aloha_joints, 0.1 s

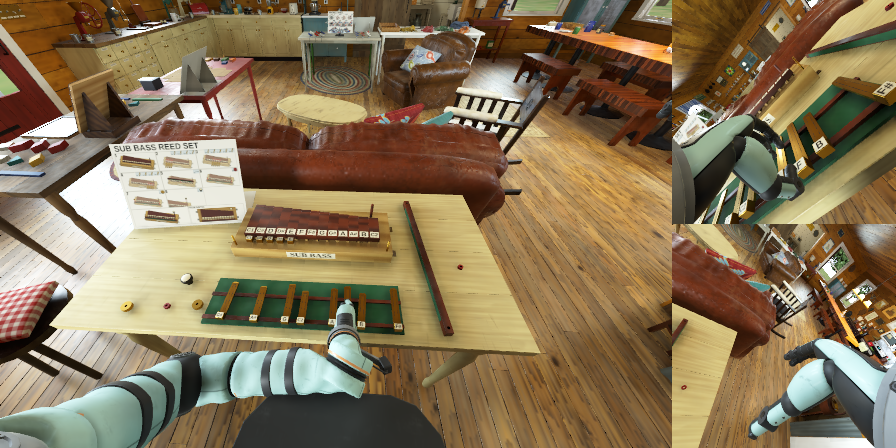R joints 103 100 -70 99 -130 108 -165, 451 -454 1308, 0 0 -100, 88 -48 0, 81, tips 13 -10 103, 18 89 104, 3 90 105. L joints 27 15 -73 111 18 -121 124, 333 -8 847, 22 2 -98, -97 -8 -22, 15, tips 14 -20 90, 14 -59 91, 6 -37 63. Torso joints 320. Base. Camera 102 3 1450, 69 4 -72, 6 -100 0
[0.474, 0.259, -1.281, 1.938, 0.312, -2.105, 2.156, 0.19, 0.014, -0.020, 0.090, 0.014, -0.059, 0.091, 0.006, -0.037, 0.063, 1.791, 1.747, -1.223, 1.724, -2.273, 1.886, -2.884, 1.00, 0.013, -0.010, 0.103, 0.018, 0.089, 0.104, 0.003, 0.090, 0.105, 0.320, 0.000, 0.000, 0.000]

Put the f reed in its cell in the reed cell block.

[0.475, 0.262, -1.294, 1.918, 0.299, -2.080, 2.163, 0.19, 0.014, -0.019, 0.090, 0.014, -0.058, 0.091, 0.006, -0.037, 0.063, 1.791, 1.747, -1.223, 1.724, -2.273, 1.886, -2.884, 1.00, 0.013, -0.010, 0.103, 0.018, 0.089, 0.104, 0.003, 0.090, 0.105, 0.320, 0.000, 0.000, 0.000]
